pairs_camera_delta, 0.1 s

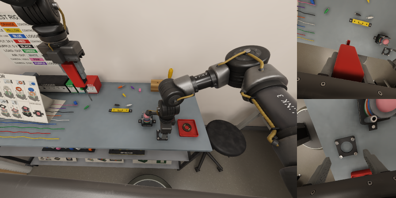R 81 167 619, 0 64 77, 2 -77 64, 78. L -279 -93 438, -1 65 76, 100 3 -2, 42. Base. Camera 1520, 0 -65 -76

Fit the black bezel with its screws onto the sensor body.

R: position x=+0 y=+6 z=+6 rotation rx=+0.0 ry=+0.1 rz=-0.1 | L: position x=+0 y=+0 z=-1 grip=-10
